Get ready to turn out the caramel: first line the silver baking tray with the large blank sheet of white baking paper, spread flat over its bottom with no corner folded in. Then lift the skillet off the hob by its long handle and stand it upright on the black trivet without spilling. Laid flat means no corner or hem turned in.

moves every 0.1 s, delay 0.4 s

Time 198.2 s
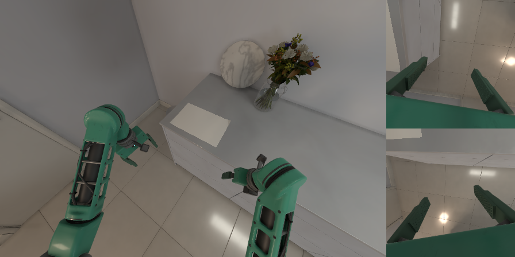C555 R548643280489597520596516475104e534622185 L451636305515599501434511426104e427609218 E534555

hold
L503502503501500500500
L507506508502499499500
L516513517505498498500
L525519527508496496500
L532524534510495495500
L534526538511495495500
L535527538511495495500
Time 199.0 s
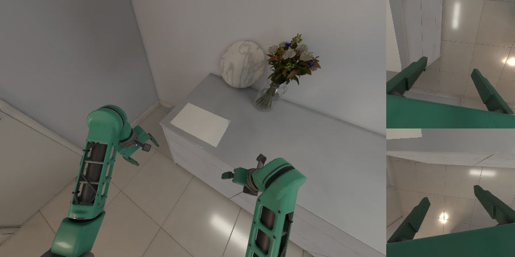C555 R548643280489597520596516475104e534622185 L452638307516599503434513426104e427611219 E534555

L536527539512495495500
L536527539512495494500
L536527539512495494500
L535527539512494494500
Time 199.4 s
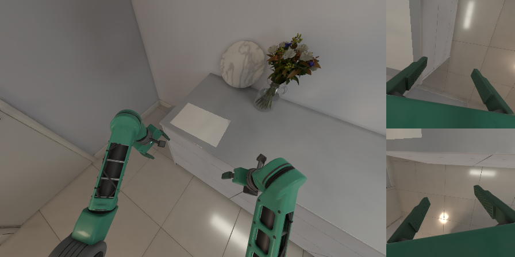C555 R548643280489597520596516475104e533622185 L464647320521596516440526424104e428619224 E534555

L535526539512494495500
L533524536511495495500
L530521533510496495500
L523517525508496496500
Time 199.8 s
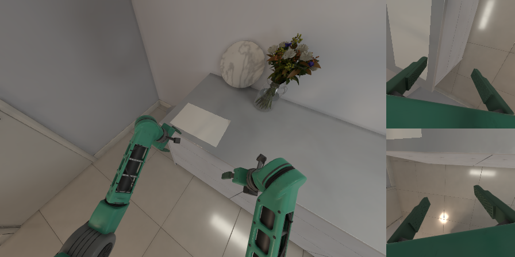C555 R548643280489597520596516475104e533622185 L478658336526591531447541425104e430624229 E534555

L516512517506498497500
L508506509504499499500
L503503504
hold
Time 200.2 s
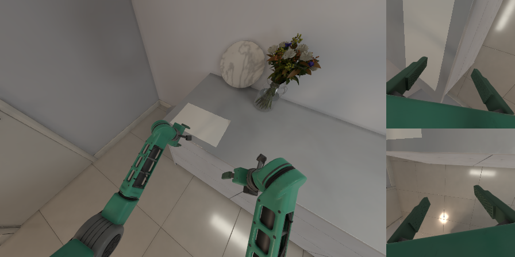C555 R548643280489597520596516475104e533622185 L491667350529585545455553428104e433627235 E534555

hold
hold
L501504501
L503509504
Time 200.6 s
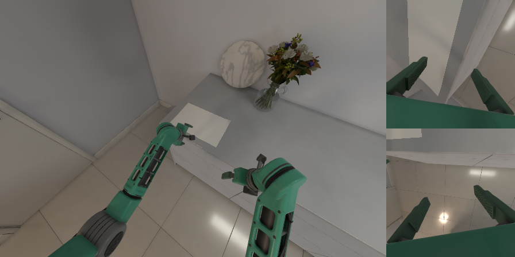C555 R548643280489597520596516475104e534622185 L494670353529582549457557430104e435627237 E534555

L506517507499499500500
L508523510
L509527511
L508527510
L506522508
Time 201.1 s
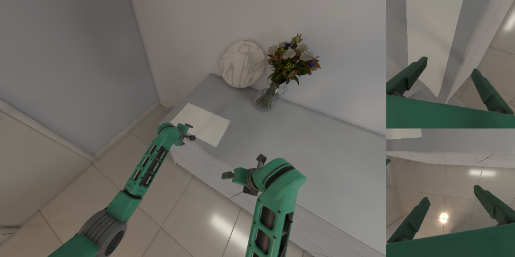C555 R548643280489597520596516475104e534622185 L494672354529582549457557430104e435627237 E534555

L503518505
L502511503
L501508502
hold
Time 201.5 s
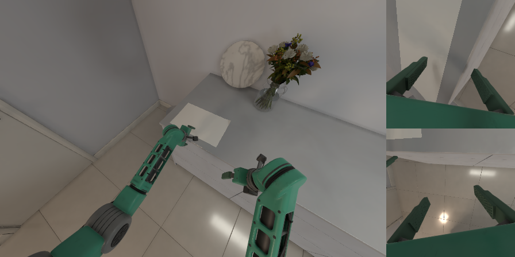C555 R548643280489597520596516475104e533622185 L498683358529583548458556429104e438627242 E534555

hold
hold
hold
L500503500
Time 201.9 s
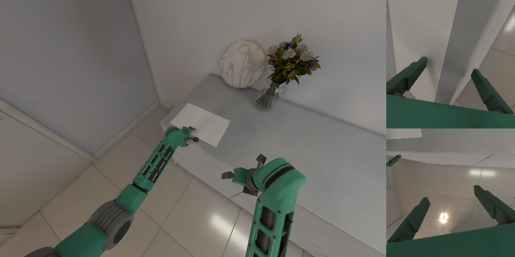C555 R548643280489597520596516475104e533622185 L499687359529582549458557429104e439628244 E534555

L500505500
L500507500499500500500
L500506500
L499508499
L499500498
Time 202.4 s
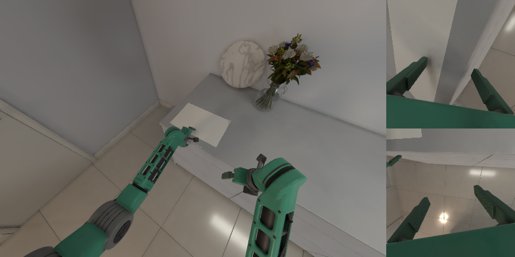C555 R548643280489597520596516475104e534622185 L499688359529582549458557429104e439628244 E534555

L499500498499500501500
hold
hold
hold
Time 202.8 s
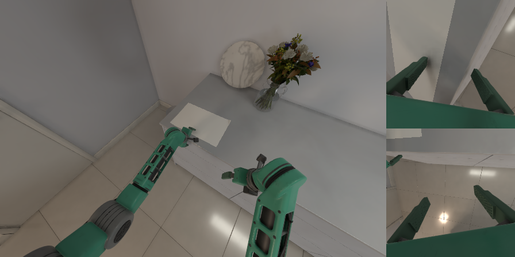C555 R548643280489597520596516475104e534622185 L499688360530582549458557430104e439628244 E534555

hold
L500502499500500500488
L499504499500500500475
L499503498501500499500
L498503497501500499462
L497502495502500499500
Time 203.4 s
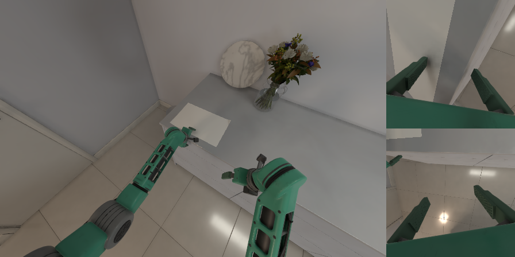C555 R548643280489597520596516475104e534622185 L499688360529582548458557429104e439628244 E534555

L495501493503501498460
L495502491504501498462
L494502491504500497460
L495502490504500498466
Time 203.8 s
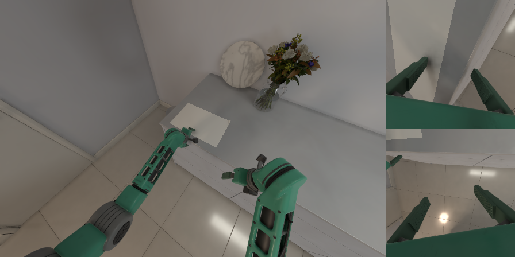C555 R548643280489597520596516475104e534622185 L499688359530581550459559430100e438628243 E534555

L494502490504500498462
L494502489504500498500
L494502489504500498466
L494502490503500498500
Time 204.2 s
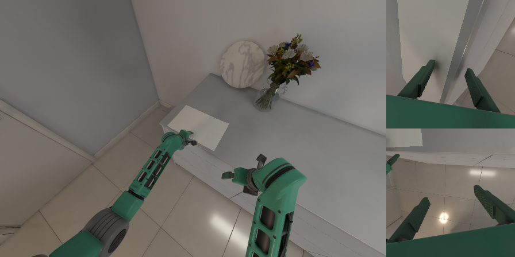C555 R548643280489597520596516475104e534622185 L497687357533577555460564434065e435630237 E534555

L495501491503500498470
L496500493502500498500
L497500494501500499500
L500496500501500499500
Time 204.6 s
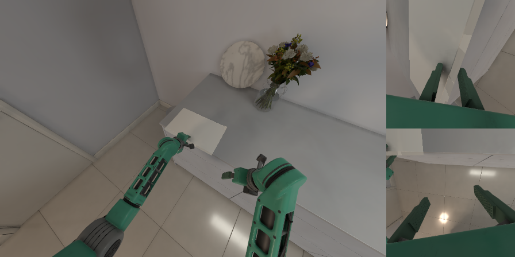C555 R548643280489597520596516475104e534622185 L495686354536571560463570439030e432632231 E534555

L502494503
L502496503501500500500
hold
hold
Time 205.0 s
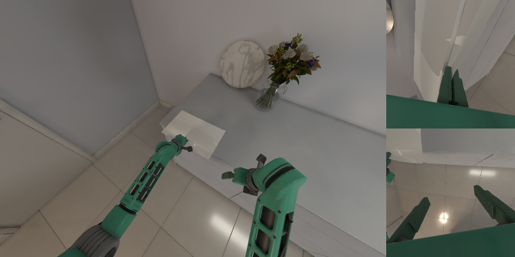C555 R548643280489597520596516475104e534622185 L494685352538568563465573441002e430632227 E534555

hold
R500498500 L500493500
R500497500 L500483501
R500496500 L501467503
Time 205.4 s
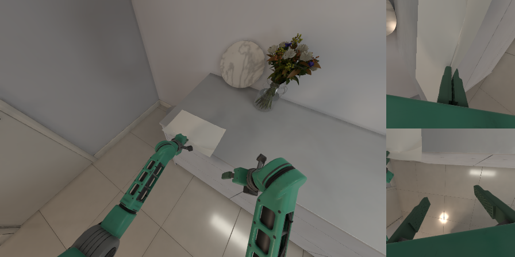C555 R548643280489597520596516475104e534622185 L494684353538567563465574442001e430632227 E534555

R500496500 L502455504499500500500
R500495500 L502447503
R500495500 L501444501499500501500
R500494500 L498444498498500501500
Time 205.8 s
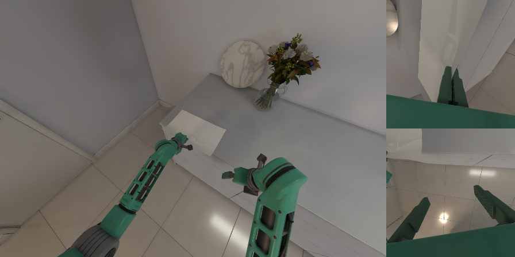C555 R548642280489597520596516475104e534622185 L494680353538567563465574442001e430632227 E534555

R500493500 L495444496497500502500
R500492500 L493445493497499502500
R500492500 L491445491497499502500
R500492500 L490446489496499502500
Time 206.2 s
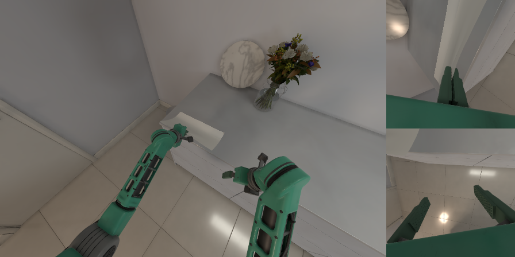C555 R548640280489597520596516475104e534621186 L495659353538568563465573442001e431629228 E534555

R500491500 L489445489496499502500
R500491500 L489446489496499502500
R500492500 L489447489496499502500
R500494500 L490447489496499502500
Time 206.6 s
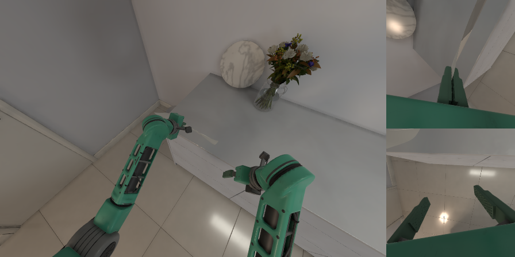C555 R548637280489597520596516475104e534620186 L492637350536571561464570439001e432625231 E534555

R500496500 L490447490496499503500
R500497500 L491450490
R500497500 L492457491497500502500
R500497500 L494470493497500501500
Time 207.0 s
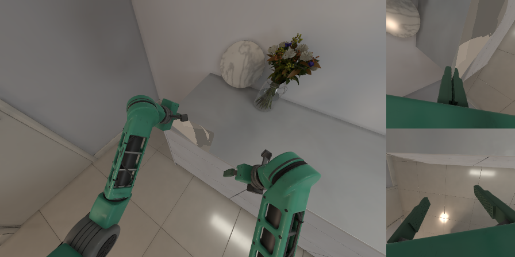C555 R548634280489597520596516475104e534618187 L488615346533575558463566435001e434619236 E534555

R500497500 L496480496e504489509
L498492498e502496505
Le502500504
L500499500
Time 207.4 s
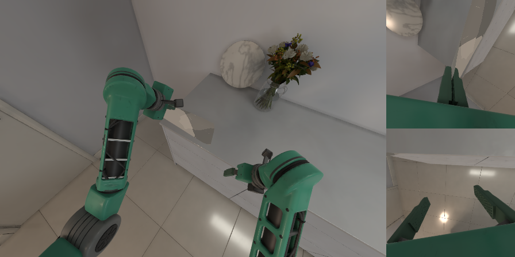C555 R548633280489597520596516475104e534617188 L484597342531578555462563432001e436611242 E534555

hold
hold
hold
hold
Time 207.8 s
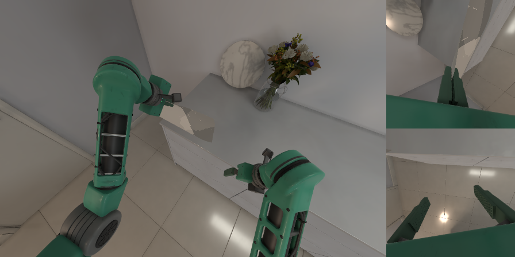C555 R548632280489597520596516475104e534617188 L484593341531579554462562431001e437608244 E534555

hold
hold
hold
hold
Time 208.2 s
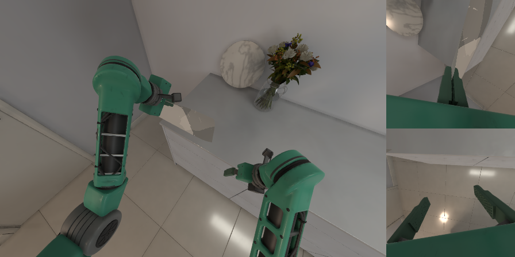C555 R548632280489597520596516475104e534617188 L484593341531578554462562432001e437608244 E534555

hold
hold
E490498
E465493
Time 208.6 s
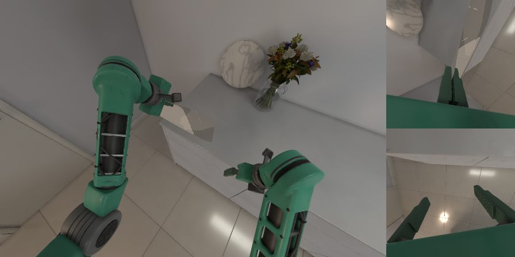C555 R548632280489597520596516475104e534617188 L484593341531578554462562432001e437608244 E534555

E433487
E410483
E407483
E425486
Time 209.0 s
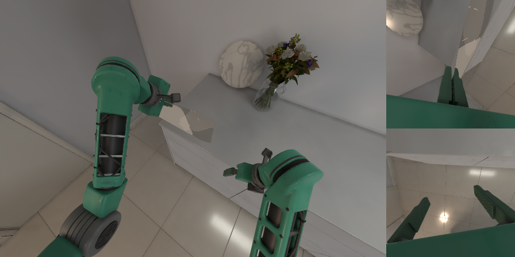C555 R547632281488597520596516477104e535617188 L481593341530578555463562431001e437609243 E532555

hold
hold
hold
hold
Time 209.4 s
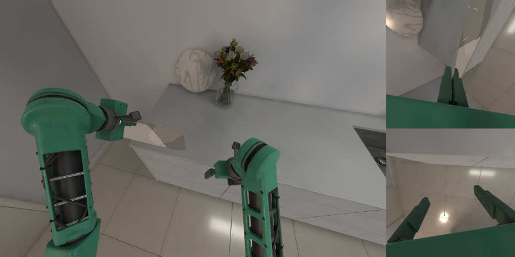C551 R527633292482597515598516512104e547618201 L445594325509578561489562422001e437610218 E512551

hold
hold
hold
B500499499
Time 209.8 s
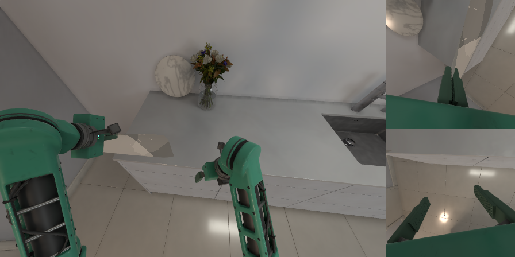C550 R520634294481597513596516522104e550619206 L434595318502578562498562422001e438610210 E506550

B500498496
B500495491
B500492485
B500489480
B500486475
B501482470
B502479465
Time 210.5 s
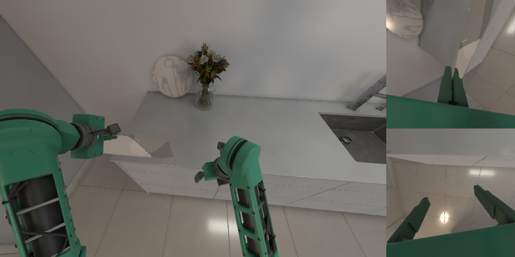C550 R520634294481597513596516522104e550619206 L434595318502578562498562422001e438610210 E506550

B502477461
B503474456
B504471451
B505469447
